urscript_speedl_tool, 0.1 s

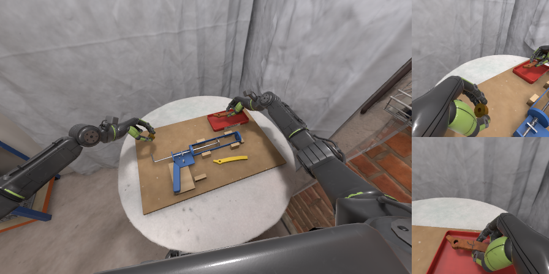R 116 560 590, -60 80 -9, -15 -1 99, 5, tips 15 33 124, 16 62 125, 7 45 63, -10 43 56, -22 42 51. L -230 511 404, 64 77 2, 2 1 -100, 19, tips 15 -29 124, 24 -62 125, 6 -65 125, -10 -43 56, -22 -42 51. Base. Head -9 52. Camera 625, 0 79 61, 100 0 0

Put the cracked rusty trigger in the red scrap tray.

speedl(in_tool([-0.033, -0.010, 0.027, 0.00, 0.00, 0.00]), a=5) # right
rq_move(255) # right
set_thumb([0.000, 0.000, 0.000]) # right
set_index([0.000, 0.000, 0.000]) # right
set_middle([0.000, 0.000, 0.000]) # right
set_ring([0.000, 0.000, 0.000]) # right
set_little([0.000, 0.000, 0.000]) # right
speedl(in_tool([0.000, 0.000, 0.000, 0.00, 0.00, 0.00]), a=5) # left
rq_move(245) # left
set_thumb([0.000, 0.000, 0.000]) # left
set_index([0.000, 0.000, 0.000]) # left
set_middle([0.000, 0.000, 0.000]) # left
set_ring([0.000, 0.000, 0.000]) # left
set_little([0.000, 0.000, 0.000]) # left
set_base([0.000, 0.000, 0.00])
set_head([0.00, 0.00])
